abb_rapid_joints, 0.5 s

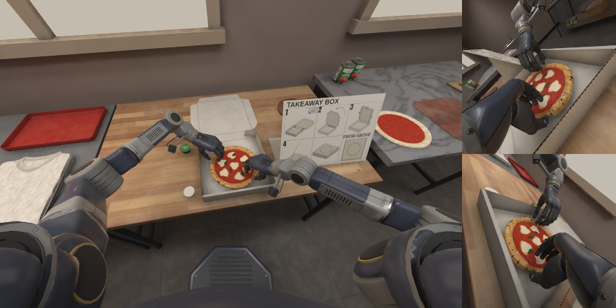R joints 65 58 -113 103 54 -29 -2, 446 -90 38, 14 16 -98, 63 75 21, 33, tips 15 22 124, 21 70 125, 4 70 125, -13 70 121, -28 71 110. L joints 28 60 -79 49 111 -75 -92, 526 78 38, -5 -21 -98, 19 96 -21, 33, tips 15 -22 124, 21 -70 126, 4 -70 125, -13 -71 122, -28 -71 109. Torso joints 598. Base. Head 0 54. Camera 107 0 649, 59 0 -81, 0 -100 0
T_ROB_R: MoveAbsJ [65.2,57.7,-113.1,103.5,53.7,-29.2,-1.9], vmax, fine, tool0;
T_ROB_R: g_MoveTo 33.2;
T_ROB_R: Set_thumb [15.1,21.6,124.1];
T_ROB_R: Set_index [20.9,69.7,125.0];
T_ROB_R: Set_middle [4.1,70.0,125.4];
T_ROB_R: Set_ring [-12.7,70.1,121.2];
T_ROB_R: Set_little [-27.8,71.5,109.5];
T_ROB_L: MoveAbsJ [28.3,60.4,-78.8,49.5,110.8,-75.4,-92.0], vmax, fine, tool0;
T_ROB_L: g_MoveTo 32.5;
T_ROB_L: Set_thumb [15.1,-22.5,124.0];
T_ROB_L: Set_index [21.4,-70.2,125.8];
T_ROB_L: Set_middle [3.8,-69.7,125.2];
T_ROB_L: Set_ring [-12.8,-70.7,122.0];
T_ROB_L: Set_little [-27.9,-71.4,109.0];
Set_torso [597.6];
Set_base [0.0,0.0,0.0];
Set_head [0.1,53.9];

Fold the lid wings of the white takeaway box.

T_ROB_R: MoveAbsJ [65.2,58.8,-111.8,105.2,54.3,-30.8,-1.1], vmax, fine, tool0;
T_ROB_R: g_MoveTo 49.8;
T_ROB_R: Set_thumb [15.3,11.7,124.2];
T_ROB_R: Set_index [20.9,81.7,124.9];
T_ROB_R: Set_middle [4.1,81.9,125.3];
T_ROB_R: Set_ring [-12.7,82.3,121.3];
T_ROB_R: Set_little [-27.3,81.7,109.3];
T_ROB_L: MoveAbsJ [29.0,61.2,-78.5,51.3,110.6,-75.9,-90.3], vmax, fine, tool0;
T_ROB_L: g_MoveTo 48.9;
T_ROB_L: Set_thumb [15.2,-12.4,124.0];
T_ROB_L: Set_index [21.4,-81.3,124.8];
T_ROB_L: Set_middle [3.8,-81.0,125.1];
T_ROB_L: Set_ring [-12.8,-81.7,122.0];
T_ROB_L: Set_little [-27.7,-83.6,108.8];
Set_base [-0.1,0.0,0.0];
